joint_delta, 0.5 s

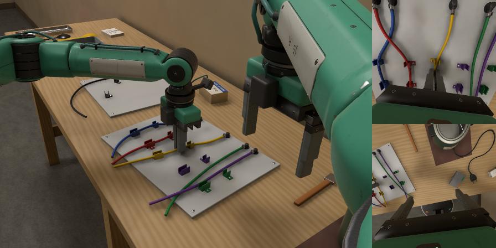R joints 105 20 -91 81 -77 97 -119, 638 -54 235, 0 0 -100, 0 -100 0, 110. L joints 77 44 -79 86 80 -91 45, 661 290 24, -1 0 -100, 7 -100 0, 4. Torso joints 538. Camera 312 -378 527, 41 76 -50, 88 -48 1

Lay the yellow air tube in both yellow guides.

L497501499501497504500511
